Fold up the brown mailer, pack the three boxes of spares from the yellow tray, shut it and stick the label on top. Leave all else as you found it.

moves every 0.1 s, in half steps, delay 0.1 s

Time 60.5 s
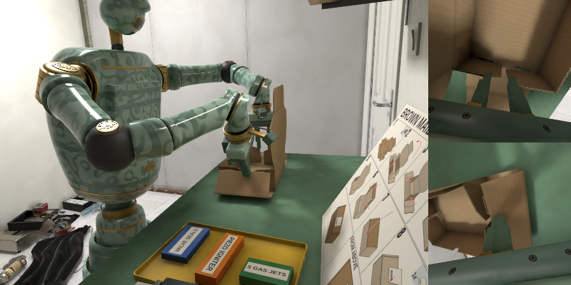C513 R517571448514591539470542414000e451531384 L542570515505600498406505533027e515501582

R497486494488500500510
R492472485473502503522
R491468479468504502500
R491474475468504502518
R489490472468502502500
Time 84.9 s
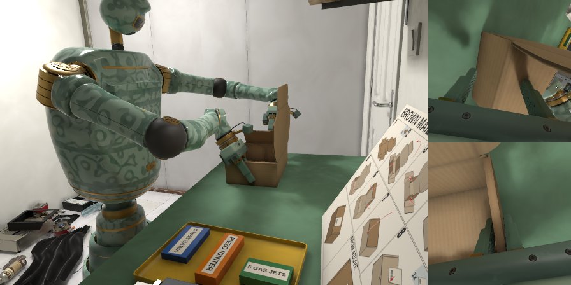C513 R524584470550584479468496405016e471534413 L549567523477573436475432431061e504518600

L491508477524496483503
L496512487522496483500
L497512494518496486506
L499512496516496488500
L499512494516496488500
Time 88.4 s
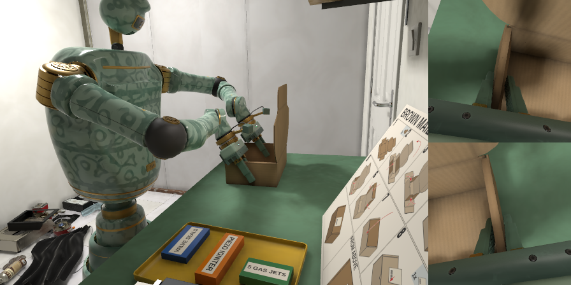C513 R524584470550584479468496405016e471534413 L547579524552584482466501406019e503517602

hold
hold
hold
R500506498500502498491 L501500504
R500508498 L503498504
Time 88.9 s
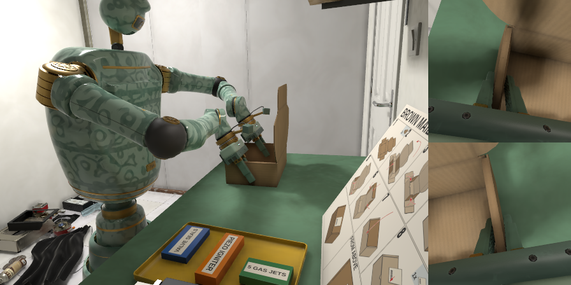C513 R524584470550584479467496406014e471534413 L547579524552584483466502406018e503517602

L503498506
R500508498 L503498506
R500508498496500500500 L505498509
R499508496496500500496 L505498511504500499492
L505498511504500499493
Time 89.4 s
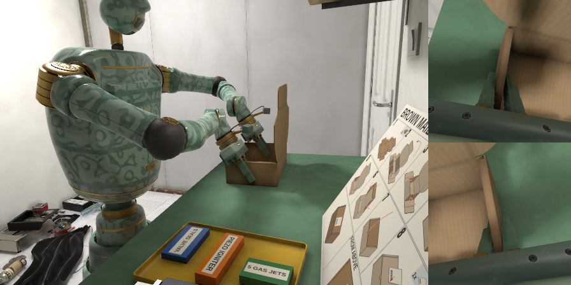C513 R524584470550584481467498405010e470535413 L548579525551584483465502406011e502517603

R499508496 L505500511504498499495
L505498509504498499495
L503498508502500498495
hold
hold
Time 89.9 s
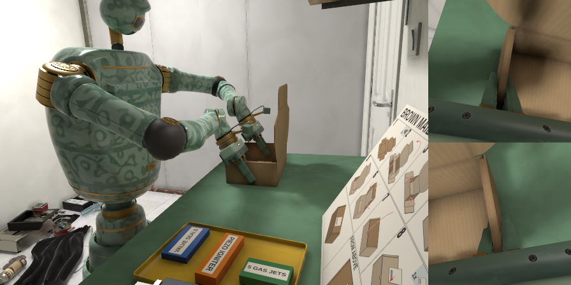C513 R524584470550584481468498405009e470535413 L548579526551584483465502406009e502517603

L505498507504500497500
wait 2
R500508496494500499507 L502508502504498499507
R500506498 L500518500
L500524500502498498500
R502506500 L498526500502498500507
L498522502
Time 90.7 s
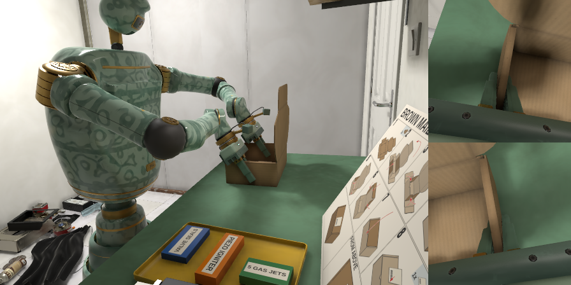C513 R524584470550584480468497405010e470535413 L548581526553584484466503406010e502518603

L500516500
L500512500
hold
hold
L500510500506498499500
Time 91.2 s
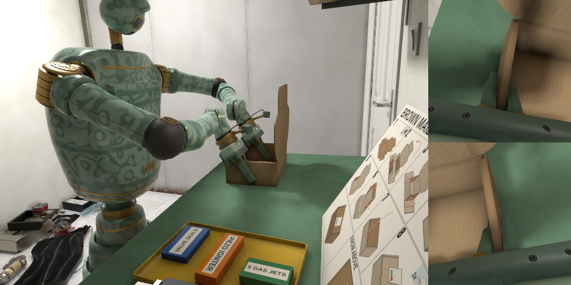C513 R524584470551584480468497405010e470535413 L548583526552584484466503406010e502519602

L502512502508498497510
L502514502508498497504
L502514502508500497497
L502514500
L502516500502498498500
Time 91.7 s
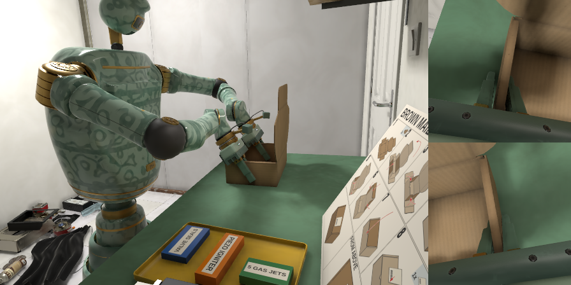C513 R524584470551584480468497405010e470535413 L548583526553584489466509406017e504519601

L502516500
L504518500
L504520499
L504522499500498496497
hold
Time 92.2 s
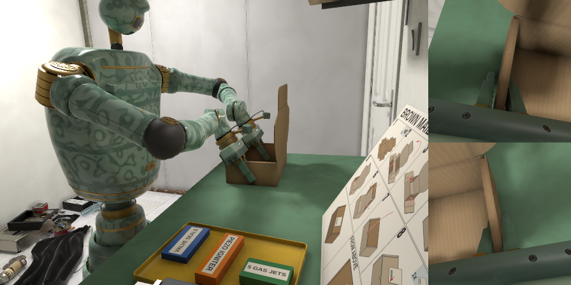C513 R524584470551584480468497405010e470535413 L548584526553584489466509406015e504519601

hold
hold
hold
R502506500496502500492 L504498497496498498512
R502504500496502500517 L499470496492498499500e497482510
R502494500 L484432502492498497500
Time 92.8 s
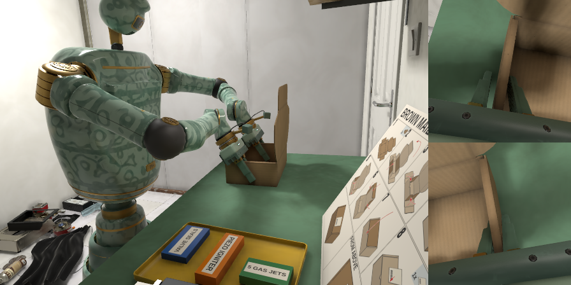C513 R524584470551584481468498405020e471535413 L548581526552585487466506406027e503518602

R498478502494502501500 L464412514496502498500
R483444506 L467418522498516498500
R465416508498498502500e517448492 L480438528496530498500
R457410489498490504500 L492458529496538500500
R454418462497480506504 L499470526496538500500
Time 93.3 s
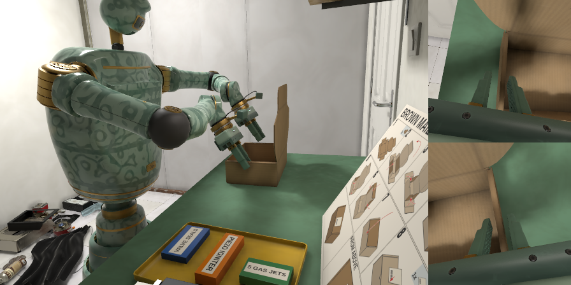C513 R518569471550584480471494405027e473525411 L542563532549583474449503414027e493509614

R458438436499472508500 L503478523496538500500
R462456419499468510503 L505482521496538500500
R467472411497464510500e430506402 L507486523494538499500
R471482408497464510503e419514409 L507488525494538499500
R476492404497464512500e410516416 L509488525496540500500
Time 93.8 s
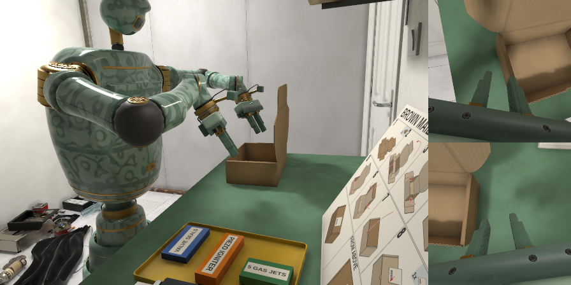C513 R509558450548587493500492400036e458522387 L543559538537581455423500436027e482507622

R478498402497464510500 L509486523496540500500
R480502403497464510500 L507488521496538500500
R480504401497464510504 L507490523496538500500
R482504401497464510500 L507488523496540500500
R480504403497464510503 L507488523496540500500
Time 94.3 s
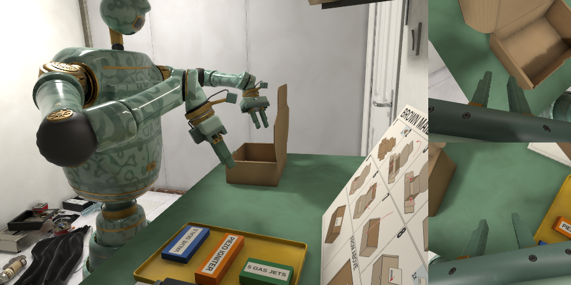C513 R504558425540592506534491406040e433523370 L546555544519579442405499467027e481506623

R480502403497464510500 L507488523496538500500
R482502403495464507500 L507488523494538499500
R482502403495464507500 L507490523494538499500
R480504403497464510504 L507490523496538500500
R480506403497464510500 L507488521496538500500
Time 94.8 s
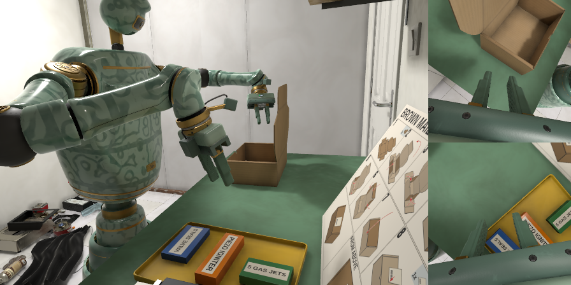C513 R499559399529595515564493423047e417519365 L548552550498576435400499502027e485507620

R482512405497464510503 L509488523496538500500
R481520407495464509500 L509488523496538500500e538496472
R481528411495464509500 L507488521496536500500
R483534413495464509500 L504492513498522500500
R484538419497466510500 L500498504500508500500
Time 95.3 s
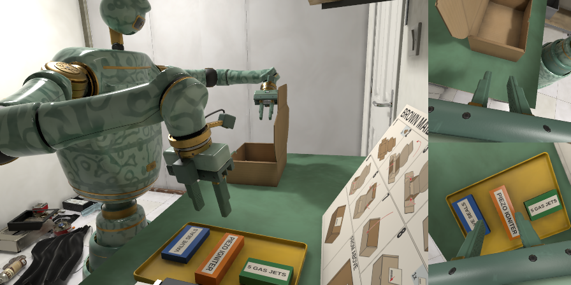C513 R494565374514597520586498449050e414519364 L550549555478574436405500533027e493507614

R488526450497478506500
R494508483498492502503
hold
hold
L500500500
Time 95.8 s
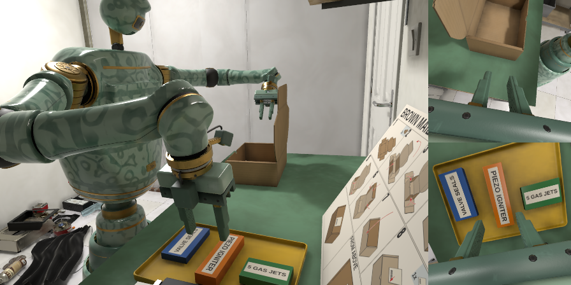C513 R493568368510597521590500457053e416520365 L550549556478574437406500533027e493507614

R500500500
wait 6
R515534524500500500497
R530566546500498500500
R527574542
R515560524
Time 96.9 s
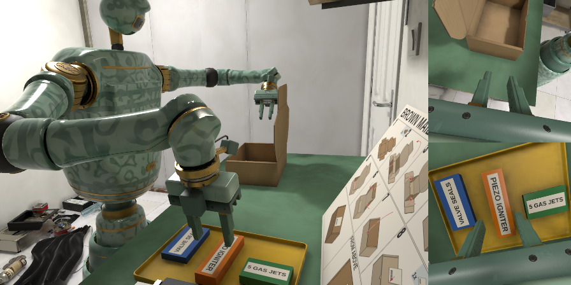C513 R497577374509597521591501458050e420526367 L550549556478574437406500533027e493507614

R505546511
R500532502
R500518500498500500500
R500504500
hold
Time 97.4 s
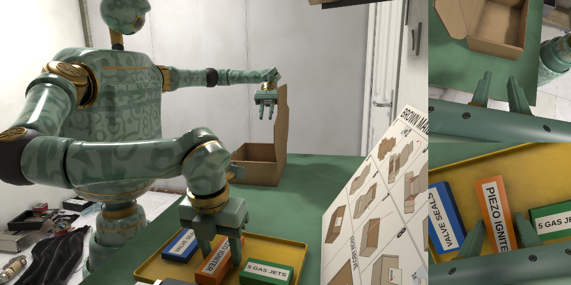C513 R499587376509597521591500458050e421529368 L550549555478574437406500533027e493507614

hold
R498500500500500500481
hold
hold
R500498500
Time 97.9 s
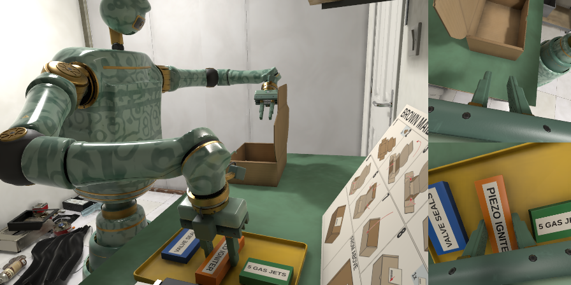C513 R498587376509597520591500458039e420529368 L550549556478574437406500533027e493507614

hold
hold
R498498500500500500490
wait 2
R500480500
R501456504500502500500
R504434517500510500500
R506424531502518500500
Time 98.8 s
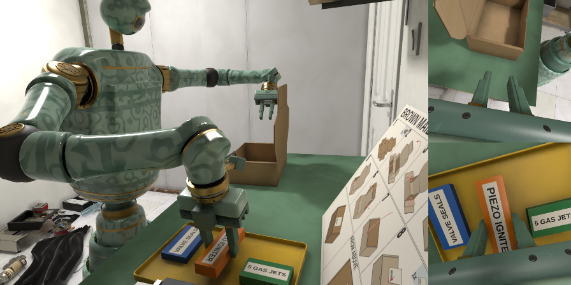C513 R499578377510598520589500455039e420526367 L550549555478574437406500533027e493507614

R510428546502526500500
R513438556502534500500
R509450560502536500500
R500458563502536500500
R490466563502536500500
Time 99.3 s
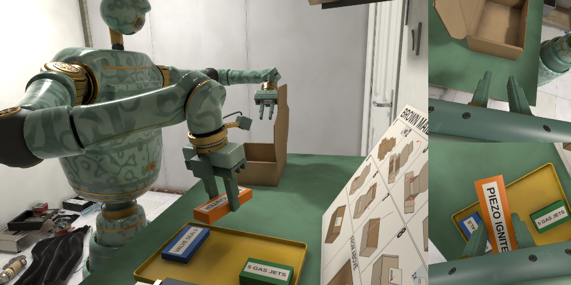C513 R501563391515597516572500431039e422520366 L550549556478574437406500533027e493507614

R482474564502536500500
R471482567502536500500
R465490568502536500500
R461492570502536500500
R457494569502536500500
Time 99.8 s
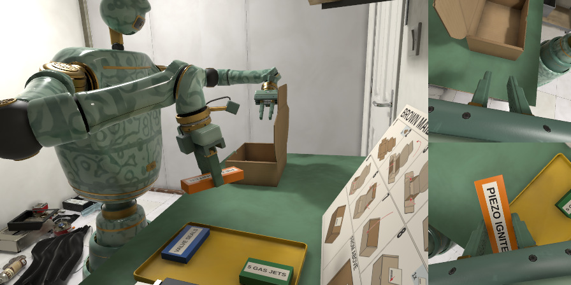C513 R493559409520597510545500411039e421517365 L550549556478574437406500533027e493507614

R457494569502536500500
R460494563502534500500
R475496541500522502500
hold
hold
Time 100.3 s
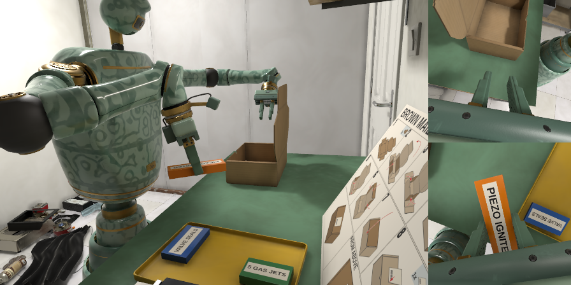C513 R486558421522597505523500403039e425515366 L550549556478574437406500533027e493507614

hold
B500501501
B501509510
B503522526
R501498508500500500500 B503534541
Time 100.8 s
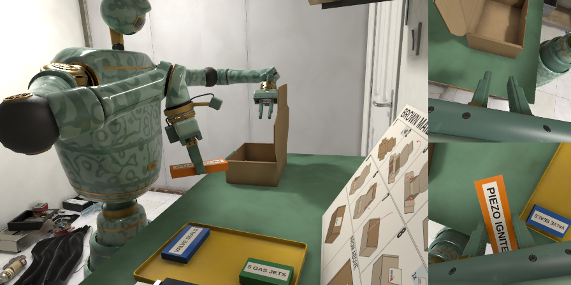C513 R490558427522597506527500404039e431515370 L549549563480575436405500530027e491507621

B503539547
B503535543
B503524530
hold
hold
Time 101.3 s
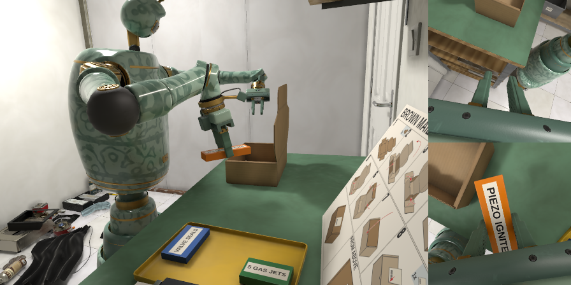C513 R505558453521598508539500408039e453515388 L547549596488574434402500518027e482507644

hold
hold
hold
hold
hold
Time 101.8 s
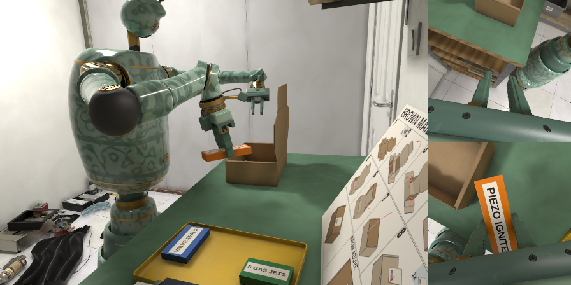C513 R505558453521597509539500408039e453515388 L547549595488574434402500518027e482507644

R516500534500514500500
R535500573500528500500
R545500590500534500500
R545498588500534500500
R542498586502534498500
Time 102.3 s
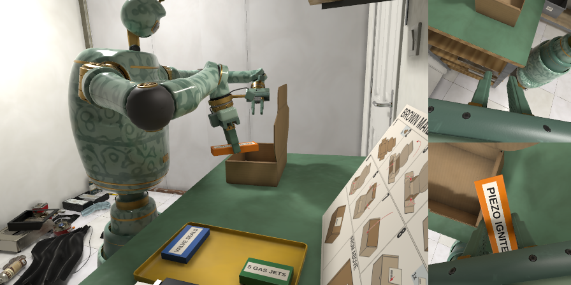C513 R513558469521598503517500401039e473514401 L547549595488574434402500518027e482507644

R542498586502534498500
R543500588502534500500
R543500588500532500500e563486591
R544500586500532498500e555488594
R544500586502532498500e546488597
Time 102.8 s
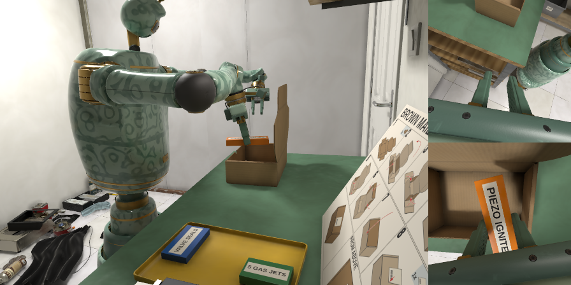C513 R525558492522598496486499401039e491510424 L547549595488574434402500518027e482507644

R544504586502530498500e538492598
R544510586502526498500e530500599
R546522582502516498500e520514595
R543530574502508498500e511524586
R527520546
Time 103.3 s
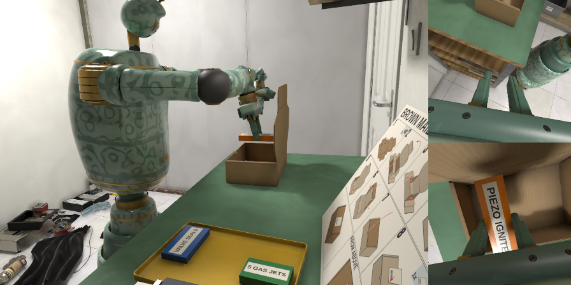C513 R537563514520598492466499406039e498511450 L547549595488574434402500518027e482506644

hold
R500500500
hold
R500506498
R504540497
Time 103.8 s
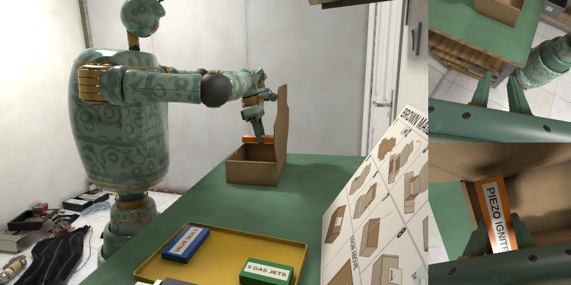C513 R538564516521597493466500406039e498512452 L547549595488574434402500518027e482507644

R505578495
R502598496
R502594498
R511562495
R519526492
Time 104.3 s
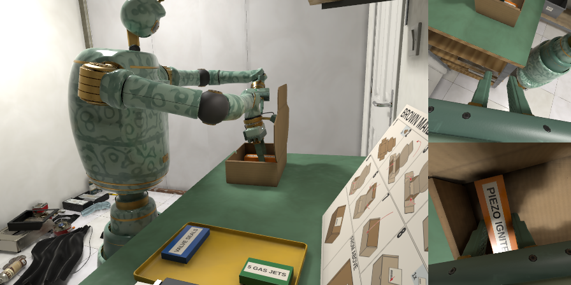C513 R540585515521598493466500406039e496525454 L547549595488574434402500518027e482507644

R515508494500498500500
R504506499498498500510
R500502500500500500507
R500502500
hold
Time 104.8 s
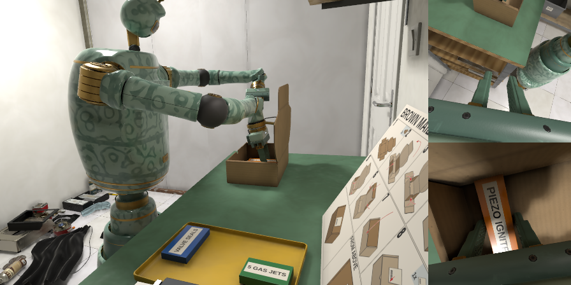C513 R542587514521598493467500406046e496526454 L547549595488574434402500518027e482507644

R498492500
R496454501
R490412501
R481396488
R474404468500500500503
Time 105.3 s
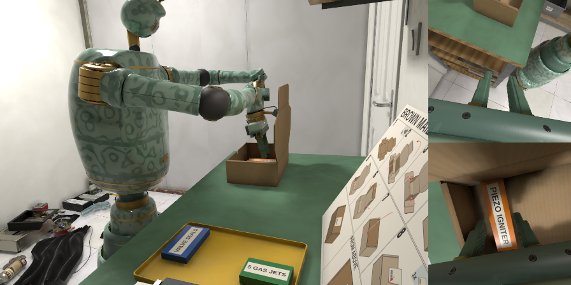C513 R540572513521597493467500406046e498517451 L547549595488574434402500518027e482507644

R465430439500502500500
R456458416
R450478403
R450484399498502502500e466490401
R450486399498504502500e458494404
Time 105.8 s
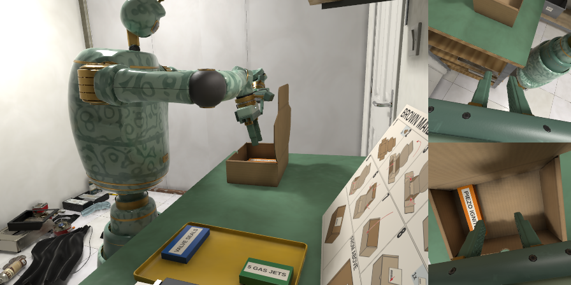C513 R529561492522597493466501406049e493509427 L547549595488574434402500518027e482507644

R450488399500504502503
R450488399
R450488397
R456490398498502502500
R463492395498502502503
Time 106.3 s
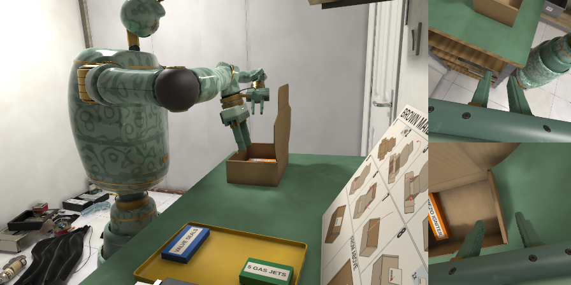C513 R517558466522597493464501407052e476507403 L547549595488574434402500518027e482506644

R473496392500502502500e414508429
R480500389500502502500e409512436
R486504385498504502500e414510449
R490502388
R492502388
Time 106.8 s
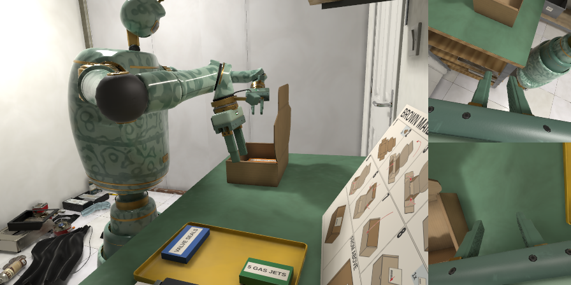C513 R512558437521597492462501407055e452509387 L547549595488574434402500518027e482507644

R494502388498502500504
R494504388
R492502388500502500500
R492502388
R494502390498502500500
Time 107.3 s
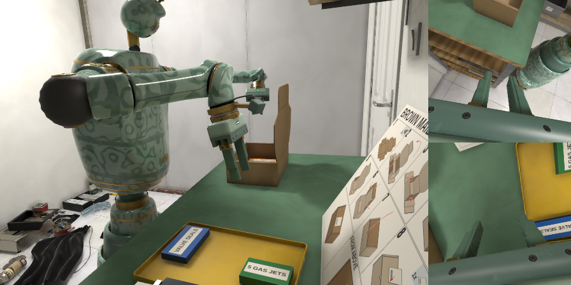C513 R511559407521598492461501408059e433508381 L547549595488574434402500518027e482507644

R492506390
R492508390498502500504
R491516392
R493524394498504500505
R493536396
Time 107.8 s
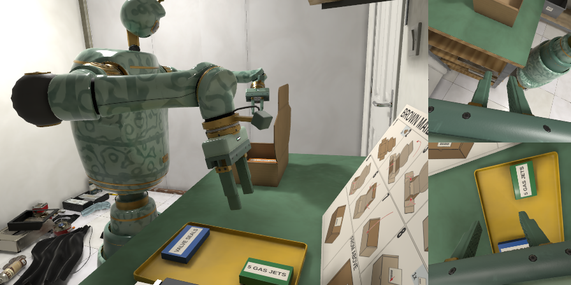C513 R509563378520598491460500409064e425507380 L547549595488574434402500518027e482507644

R496540407
R497528443
R498510482
hold
hold
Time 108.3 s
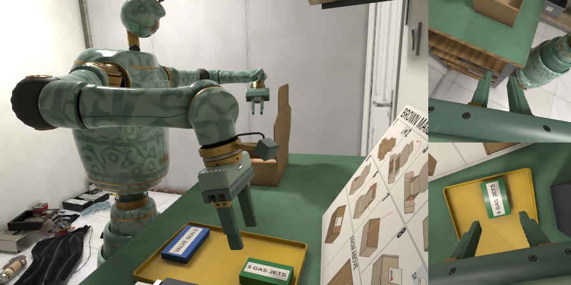C513 R509569366520598491459500409064e426509380 L547549595488574434402500518027e482507644

hold
hold
hold
R502500502
hold
hold
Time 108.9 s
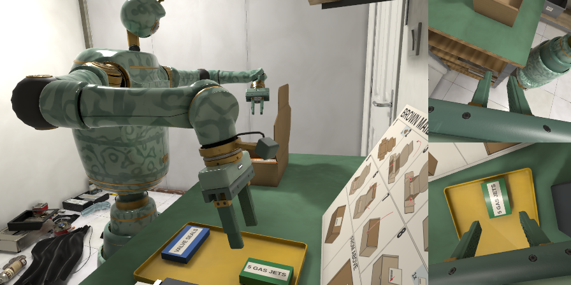C513 R509569366520598491459500409064e426509380 L547549595488574434402500518027e482507644

R498498500
hold
R511516495
R536550486
R542570483500498500500
R530566488
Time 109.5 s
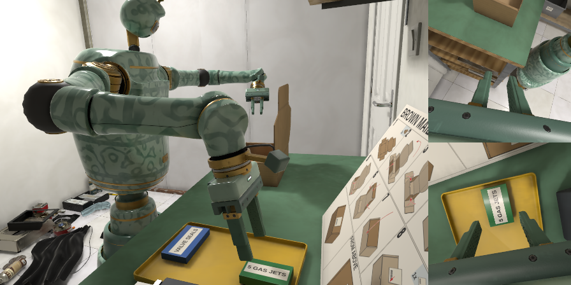C513 R515577364520598491459500409064e433513381 L547549595488574434402500518027e482507644

R513550496
R504536499e512506503
R500522500
R500508500
hold
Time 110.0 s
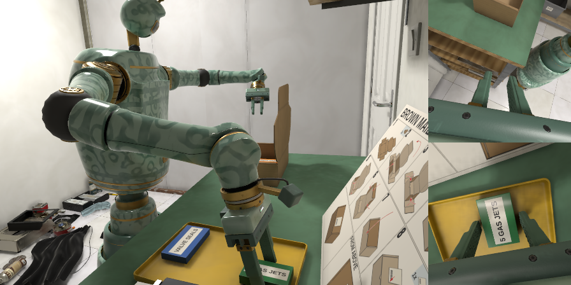C513 R516586363520598491460500409064e436515382 L547549595488574434402500518027e482507644

hold
R500498500500500500479
hold
hold
R498500500
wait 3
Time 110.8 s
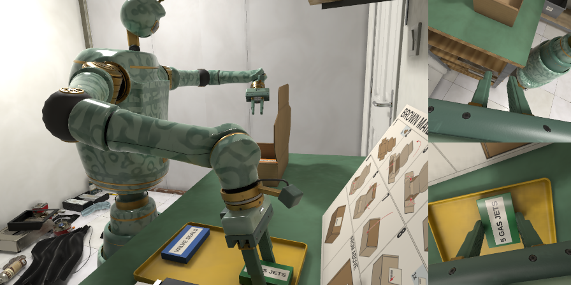C513 R516586363520598491460500408051e436515382 L547549595488574434402500518027e482507644

R500480500
R500456504
R500434518
R502422534
R505420555500498500500
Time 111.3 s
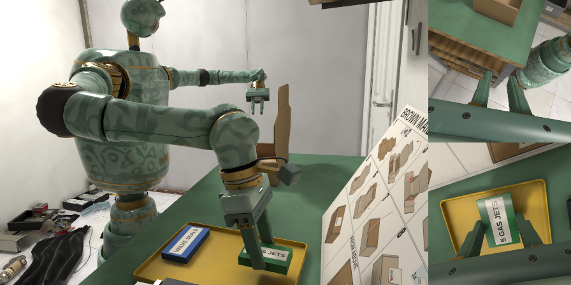C513 R517574366520597491460500408051e434511382 L547549595488574434402500518027e482507644

R507428575
R503442589502498500500
R498456598
R493472604502498500500
R489486607
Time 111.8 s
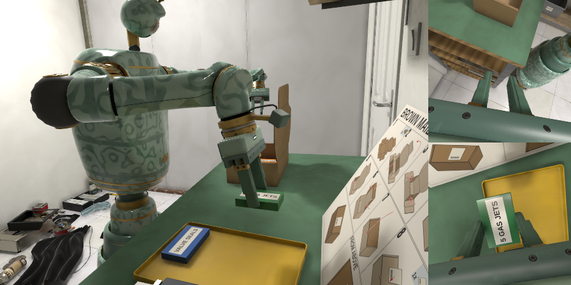C513 R517560389521597491461500408051e433509381 L547549595488574434402500518027e482507644

R486494609502498502500
R486496611502496502500
R486496611
R486496609e539498509
R484496609502498500500e549498514
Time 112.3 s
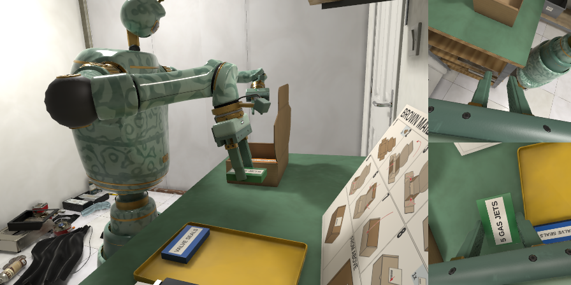C513 R513559418521597491463500407051e441509383 L547549595488574434402500518027e482506644

R486496609e556498517
R486496611502498500500
R490496610
R501496607500496500500
R513498606
